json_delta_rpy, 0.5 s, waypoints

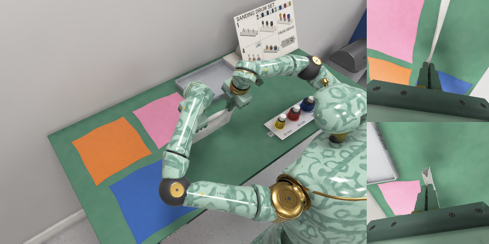R 536 87 161, 20 0 -98, -98 0 -20, 3. L 538 282 162, 19 0 -98, -98 0 -19, 3. Base. Camera 27 675 958, 53 -38 -76, -58 -82 0

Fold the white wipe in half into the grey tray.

{"right": {"position": {"x": 20.1, "y": -7.5, "z": 11.0}, "rotation": {"roll": 0.2, "pitch": -3.3, "yaw": 0.0}, "grip": 0.05}, "left": {"position": {"x": 20.3, "y": -7.0, "z": 10.6}, "rotation": {"roll": 0.0, "pitch": -4.0, "yaw": 0.0}, "grip": 0.05}, "base": {"forward": 0.0, "left": -0.1, "turn_left": 0.0}}
